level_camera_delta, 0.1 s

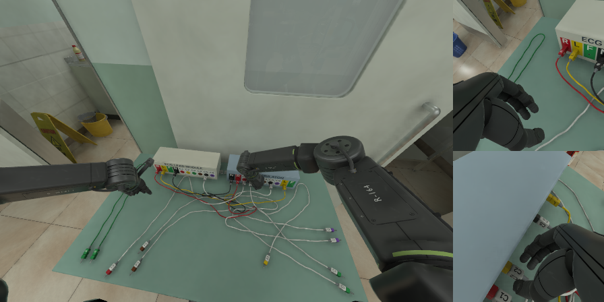R 125 636 411, -27 94 23, 94 30 -14, 21, tips 11 23 104, 19 57 105, 5 57 105, -8 34 50, -18 33 46. L -306 522 300, 30 95 1, 83 -26 -49, 19, tips 12 -23 104, 20 -55 105, 5 -55 105, -8 -34 55, -18 -32 50. Base. Camera 694, 0 71 70, 100 0 0

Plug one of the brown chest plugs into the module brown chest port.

R492469453500498500498t501500500i501498501m501499500r500500504l500500502 L500500500500500500501t500500500i500500500m500500501r500500499l500500500 B500500500
